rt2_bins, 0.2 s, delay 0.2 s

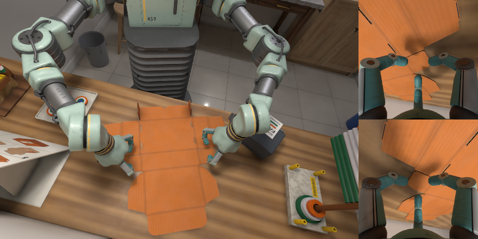R 631 -174 28, 0 21 -98, 1 98 21, 46, tips 0 -31 133, 27 15 133, -27 15 133. L 633 131 28, 0 -21 -98, 0 98 -21, 46, tips 0 31 133, 27 -16 133, -27 -16 133. Base. Camera 820 -81 633, -47 16 -87, 14 98 11

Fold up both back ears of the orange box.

0 128 132 124 128 128 128 172 128 128 128 128 128 128 128 128 128 128 124 123 128 128 128 171 128 128 128 128 128 128 128 128 128 128 128 128
